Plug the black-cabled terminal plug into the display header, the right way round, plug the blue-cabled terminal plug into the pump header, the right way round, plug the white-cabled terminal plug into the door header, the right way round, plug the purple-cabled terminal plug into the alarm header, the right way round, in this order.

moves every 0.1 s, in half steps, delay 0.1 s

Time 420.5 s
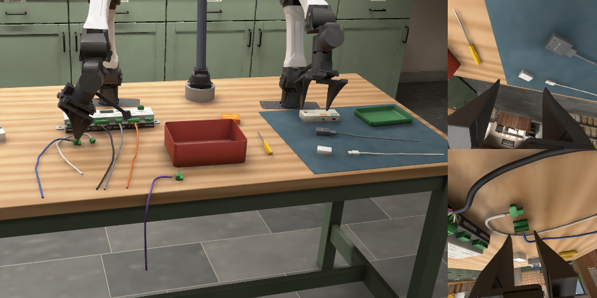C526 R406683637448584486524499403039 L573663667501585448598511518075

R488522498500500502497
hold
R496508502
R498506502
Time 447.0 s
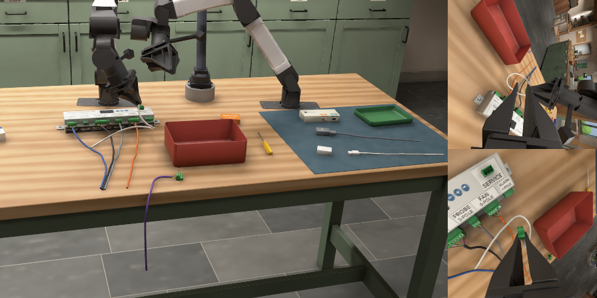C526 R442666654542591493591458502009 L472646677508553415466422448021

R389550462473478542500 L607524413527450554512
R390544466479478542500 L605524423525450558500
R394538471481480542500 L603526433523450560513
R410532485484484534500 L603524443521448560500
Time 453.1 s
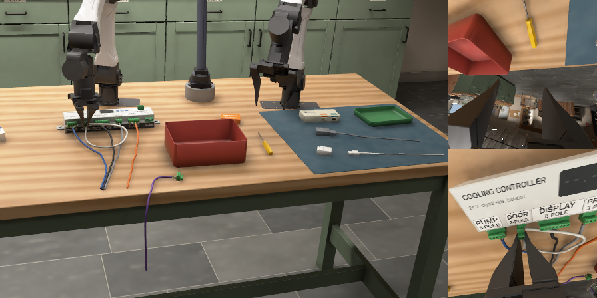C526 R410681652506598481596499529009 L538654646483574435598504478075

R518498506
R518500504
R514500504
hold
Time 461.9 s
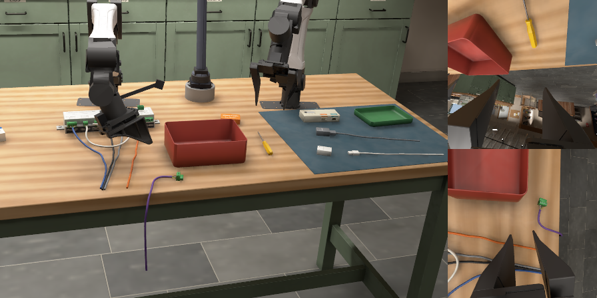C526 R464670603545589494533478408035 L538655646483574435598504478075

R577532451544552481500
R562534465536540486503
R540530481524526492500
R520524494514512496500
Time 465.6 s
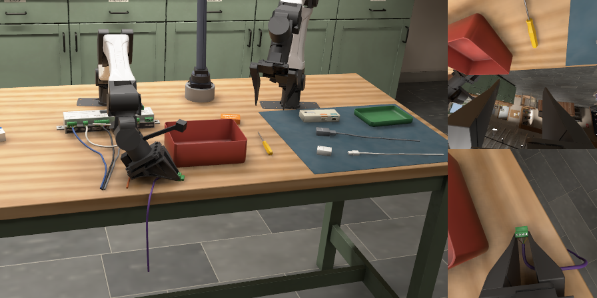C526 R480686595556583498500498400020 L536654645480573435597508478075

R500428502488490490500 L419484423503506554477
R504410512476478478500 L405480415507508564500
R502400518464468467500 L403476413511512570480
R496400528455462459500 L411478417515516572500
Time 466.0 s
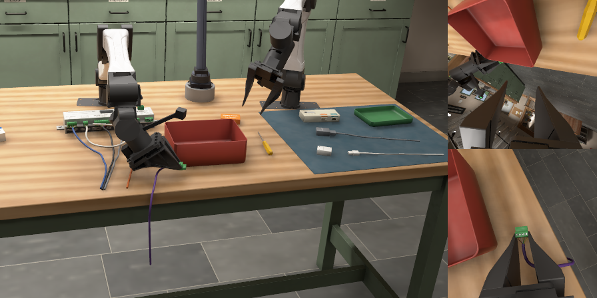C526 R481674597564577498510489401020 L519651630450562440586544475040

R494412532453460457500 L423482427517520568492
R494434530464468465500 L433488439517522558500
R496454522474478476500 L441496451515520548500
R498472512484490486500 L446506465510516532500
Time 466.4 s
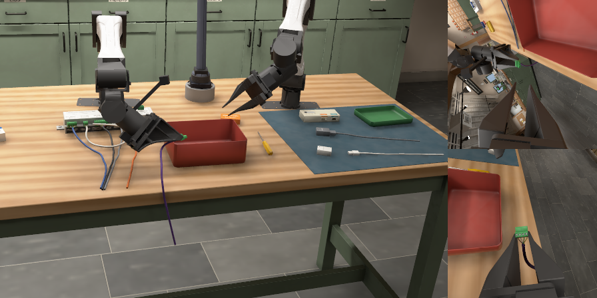C526 R480660603582557497525459412020 L504647617420539454554579471022

R498482504 L452512475506510518500
L462512481504504506500
L472512486
L484508492500500500500
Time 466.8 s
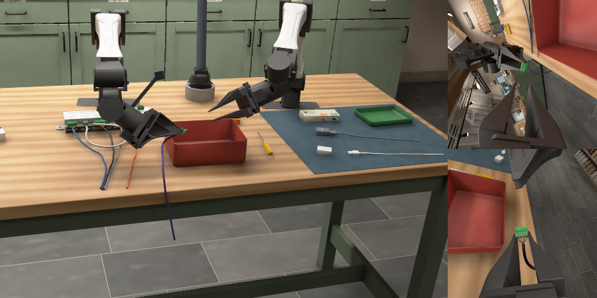C526 R480658604584554497526455415020 L495649612414531460544586472022

hold
hold
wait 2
L492508494500500500497
L484512490502500500494
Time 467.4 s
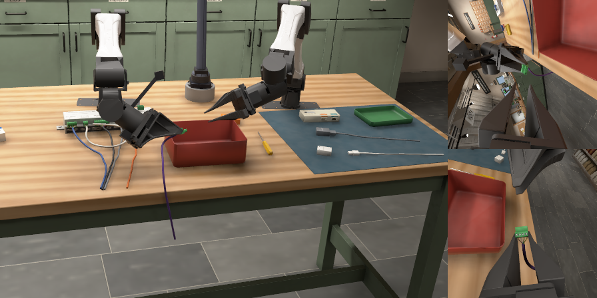C526 R480658604584554497526455415020 L494649611414531460544585472022

L474518486
L466520482502498502500
L464520482502498502500
L468518482
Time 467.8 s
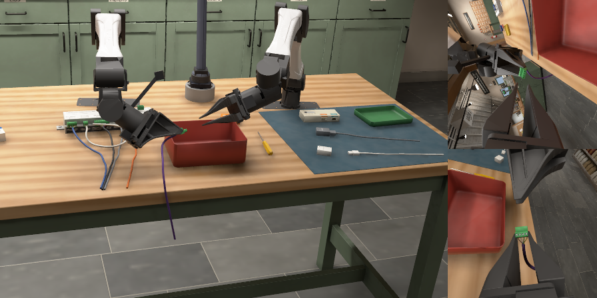C526 R480658604584554497526455415020 L489653609414531460543586473016

L476512486
L484508490500500500497
hold
L496504496
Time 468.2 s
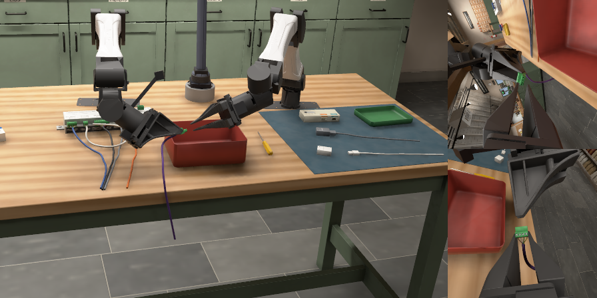C526 R480658604584554497526455415020 L485655607413531461543586474013

hold
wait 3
L492508496502498500500
L486510494504498498500
L478512492
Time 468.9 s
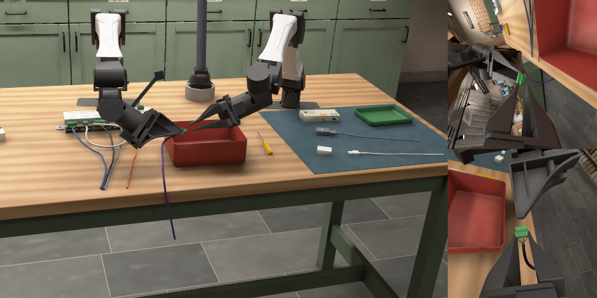C526 R480658604584554497526455415020 L484655607414531460543586474013

L476510490502500498503
L482510492
L490506494502498500491
L494506496
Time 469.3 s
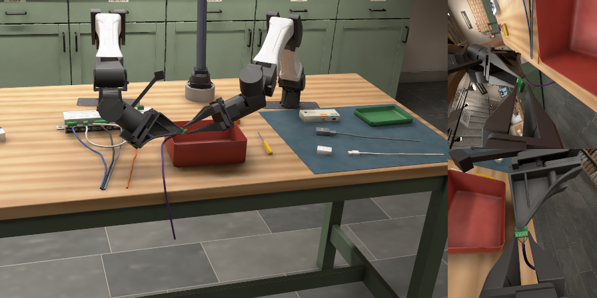C526 R480658604584554497526455415020 L481657605414533461544586475014

hold
hold
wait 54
R498490500
R498492500498500498510
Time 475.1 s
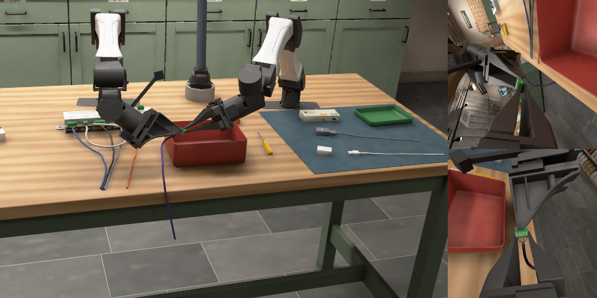C526 R479658604584554497526455415020 L480656605414532460544586475006

R500494500498500498504
R498492500
R492486500496500500507
R490482500
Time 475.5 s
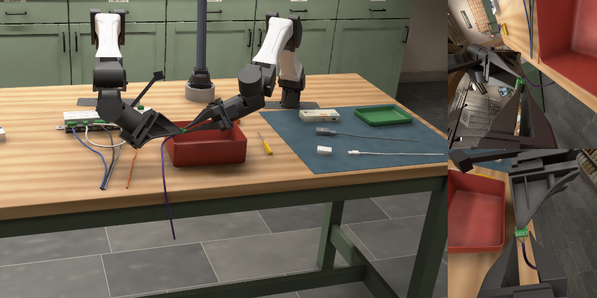C526 R479658604584554497526454415031 L480656605414532460544586475006

R476476500498500502500
R468472500498502506500
R476478506498506518500
R496488514498512534503
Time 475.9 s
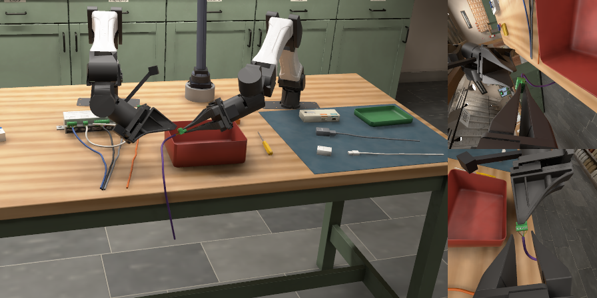C526 R475655604581559496528456414030 L481656605414532460544586475006

R508494514493522554500
R520494512487532566500
R518486506481540568500
R508476502477542560500
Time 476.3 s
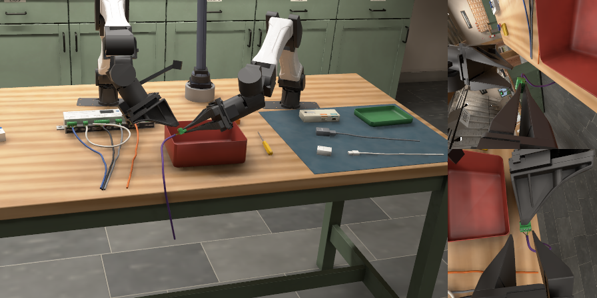C526 R478654606548585477527461412033 L480656605414532460544586475006

R496474502477536544500
R492476502482526530500
R496484504490514516500
hold
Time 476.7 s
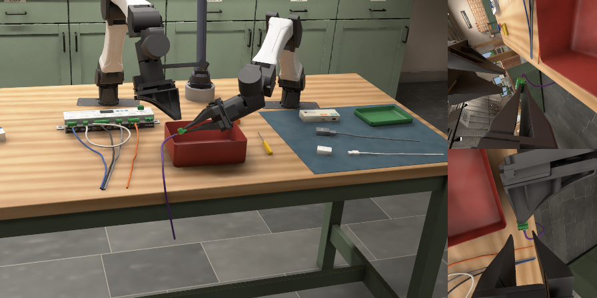C526 R477651606521590461520457412033 L480656605414532460544586475006

hold
hold
R500510494502498498500
R502526488
R506536484502498498500
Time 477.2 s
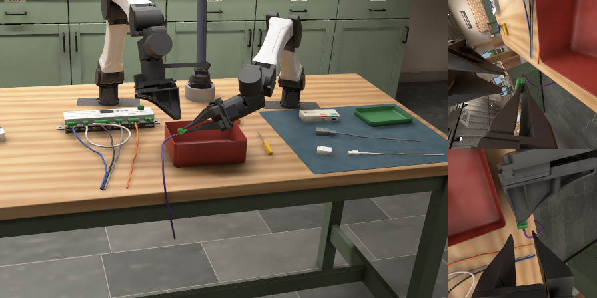C526 R477652606521590461521457412033 L480656605414532460544586475006

R508538482502498498500
R508536486
R506528494
R502516496502500500500
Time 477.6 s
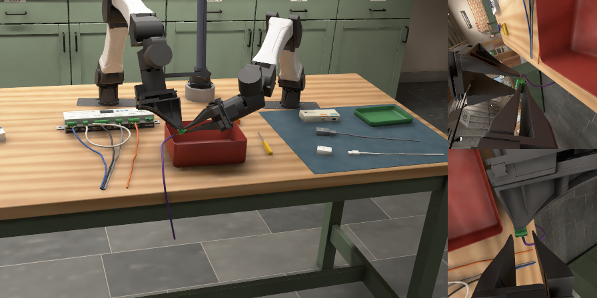C526 R479658603523590462521457412033 L480656605414532460544586475006

hold
hold
R500504498500500500488
hold
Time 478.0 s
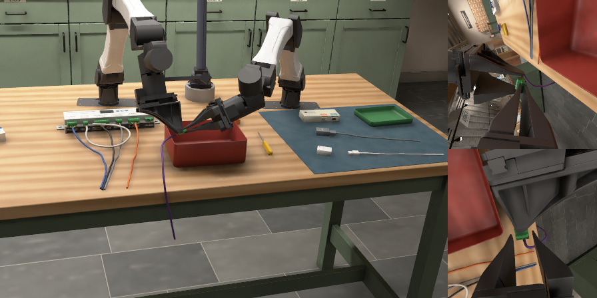C526 R479659603522590462521458412033 L480656605414532460544586475006

hold
R502506498
R502506498500500500485
hold
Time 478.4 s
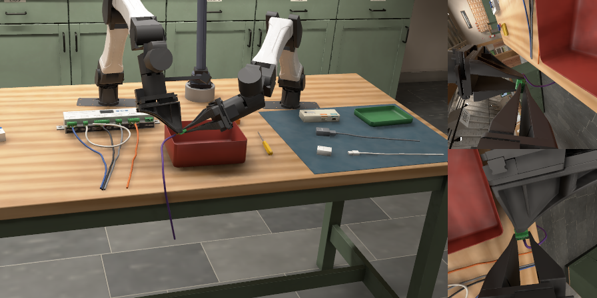C526 R479659603522590462521458412020 L480656605414532461544586475006

R500506498502500500490
R500506498502500500490
R502506498500498500490
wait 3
R502506500
L498506498502500500506
hold
hold
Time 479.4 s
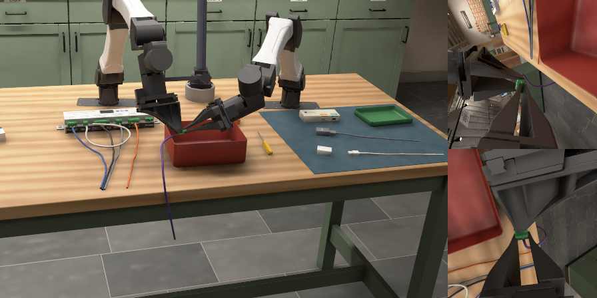C526 R479659603522590462521458412019 L481657605414533461544586475012

hold
L498502500500500500504
L508498502
L522492508500500500500
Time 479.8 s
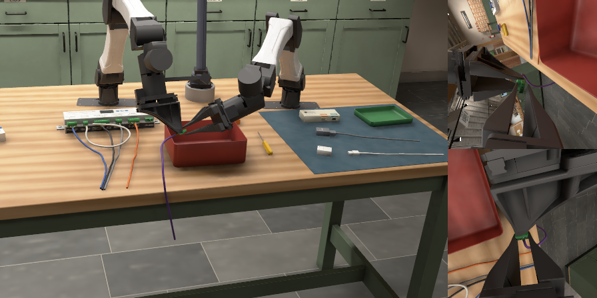C526 R479659603522590462521458412019 L481656605414532460544586475016

L538482521
R500504498 L560470529
R486502496502492502500 L576462535498500498500
R472502496504480506500 L581460541496498494504
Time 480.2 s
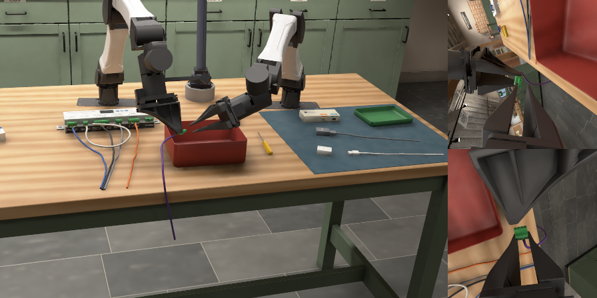C526 R479659603522590463522458412019 L490654609414533461544586476016

R450504501504464512500 L563472551492496482500
R436508513504450516500 L541490559490492468519
R441512543504440522500 L529510566485488450500
R457512571504434524500 L525520572481488436523
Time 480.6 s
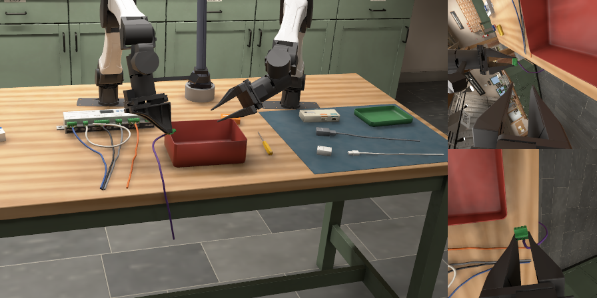C526 R468660605523593471549464420019 L501650619422543455558576473037

R471516590500432526500 L533522578479492430500
R479514602496434524500 L549520577481494430515
R483516608492432524500 L563516579483496430500
R483518604490434522500 L567510575483500434500
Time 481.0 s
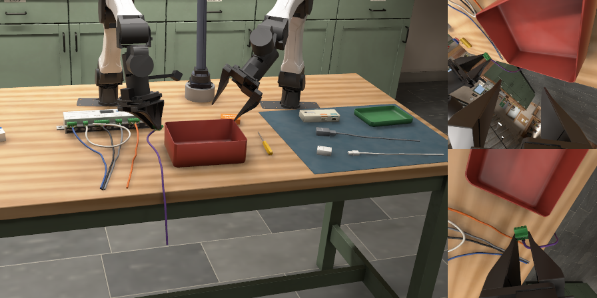C526 R463664623517597481584476452019 L508654634451567444587537469073

R481524604488434522500 L557504563487502446500
R481528604486434522500 L543502545492502464500
R483532602484436520500 L522500524496502480500
R485534600484438516500 L510502512
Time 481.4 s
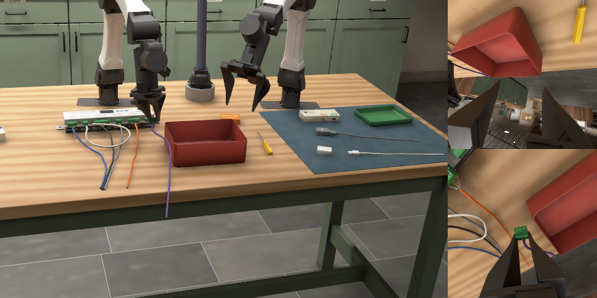C526 R460669644511597479599489497019 L518655644474574438594505466073

R485536584486452512500 L502500506500500498500
R485538568488466508500
R489534548492482502500
R492528534 L502500504
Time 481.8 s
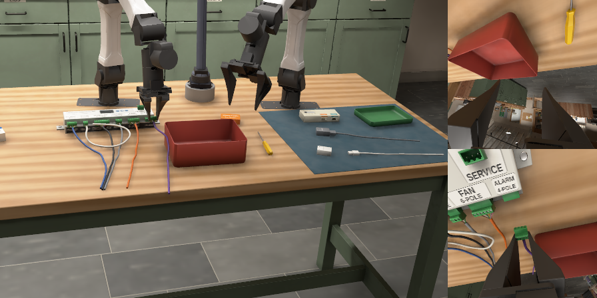C526 R457677660510596475596497527019 L518655645475574438594503466073

R496518522
R496510516
R496502510500500500500
R498500506
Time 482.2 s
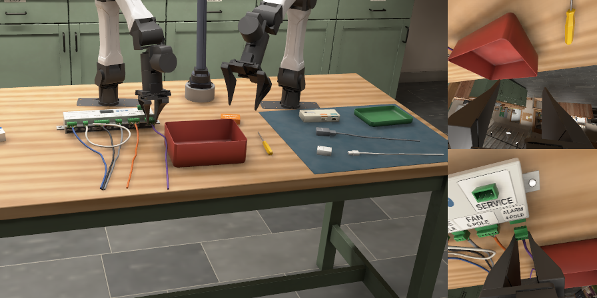C526 R456680664511596474596497529019 L518655645475574438594503466073

hold
hold
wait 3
R500500504502500500500
R500500504504500500500
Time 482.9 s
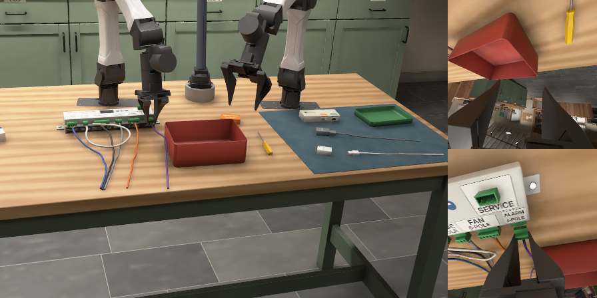C526 R456680665511596475596497528019 L518655645475574438594503466073

R500504510506498502500
R500506514506498502500
R496502514
R494500518504500502500
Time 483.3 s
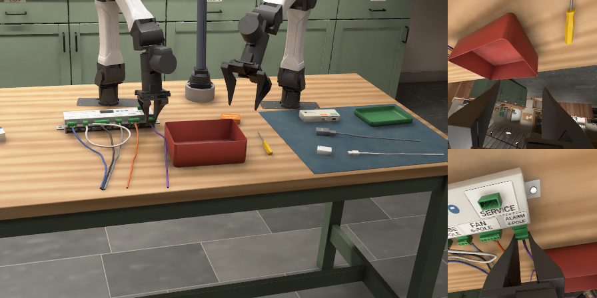C526 R456681667510597477596497529019 L518655645475574438594503466073

R488502528508500504500
R484504536512498506500
R483506538514498506500
R483506538
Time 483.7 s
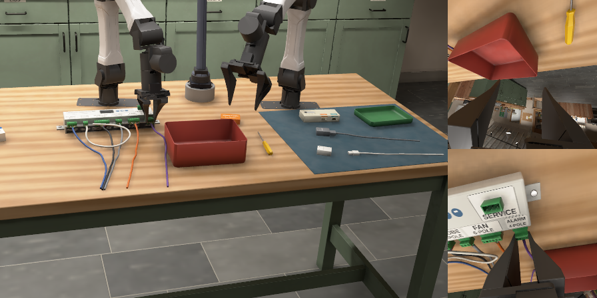C526 R455681668510597478596497529019 L518655645475574438594503466073

hold
R483506538516498508500
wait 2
R471510562526498512500
R459512589536496518500
R444512615548496523500
R430512643560496529500
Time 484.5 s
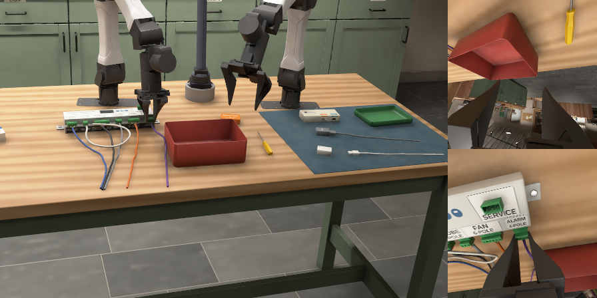C526 R455681668510597478596497529019 L518655645475574438594503466073

R416508667570496533500
R403502693583496539500
R389496718595496545500
R377490740603496549500
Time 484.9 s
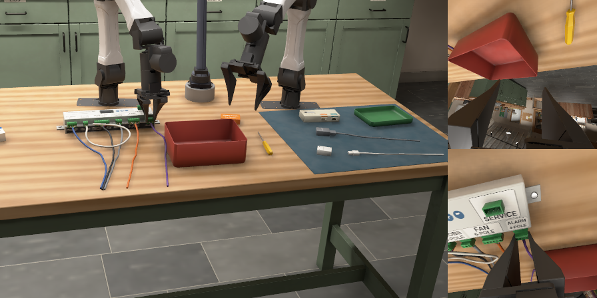C526 R455681670509597479596497529019 L518655645475574438594503466073

R377488740605492549500
R379486736605490549500
hold
hold
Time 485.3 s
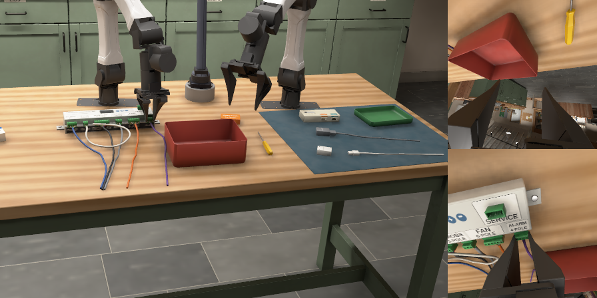C526 R454681671509597480595497531019 L518655645475574438594503466073

R379486734605498551500
R377488734605504551500
R377488734605504551500
hold
R379488736607494549500
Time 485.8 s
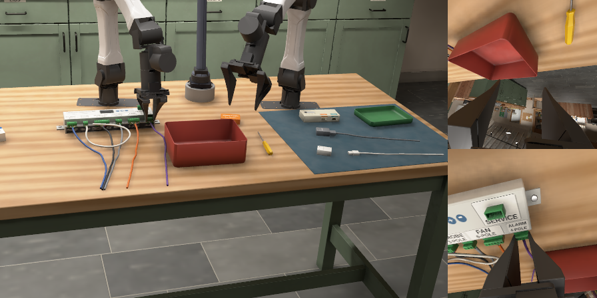C526 R454681671509597479596497528019 L518655645475574438594503466073

R379488736607488549500
R377488736607488549500
R377488736
R377488736605496551500
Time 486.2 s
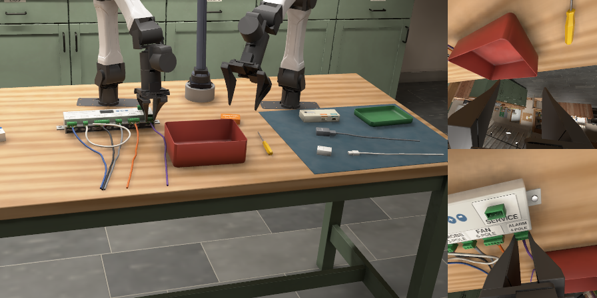C526 R454681671509597479595498530019 L518655645475574438594503466073

R377488734605500551500
hold
R385488724601498547500
R408498675579496537500
R438508619552498523500
R469506558526500512500
R496500504502502500500
R514492470488502494500
R525484450478502488500
R529480446476502486500
R527482452478502488500
R516490476490500492500
R504496500500500498500
R502498504500500498500
R500498502500500500500
R498498500
hold
R500498502500500500504
R500500500
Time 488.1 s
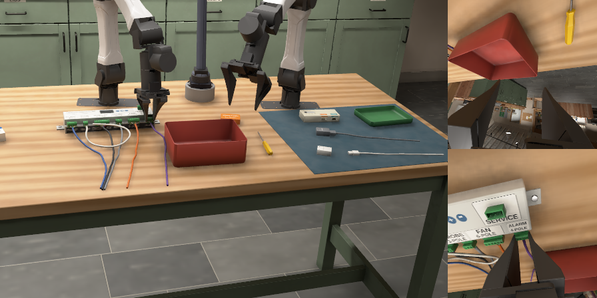C526 R455681669509597476596498529020 L518655645475574438594503466073

R498500498502500500511
R500500498
hold
hold
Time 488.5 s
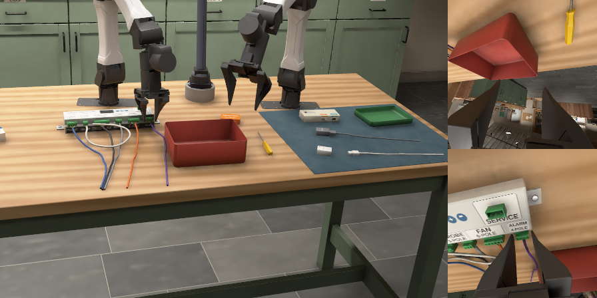C526 R454681669509597477596498529031 L518655645475574438594503466073

hold
R502488496498500500500
R504476494498500500503
R504462492496502500500
R504448492494502498516
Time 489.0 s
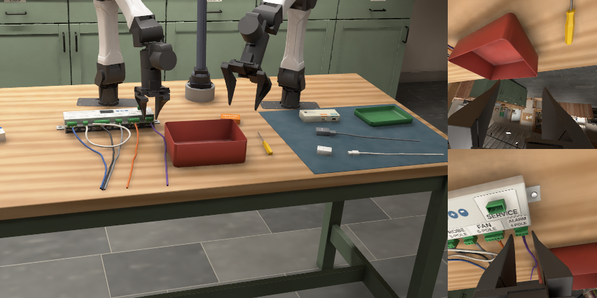C526 R455677668509597476596498529034 L518655645475574438594503466073

R504434492492502498500
R504424492492502498519
R502422496492502498500
R498424498492500498508
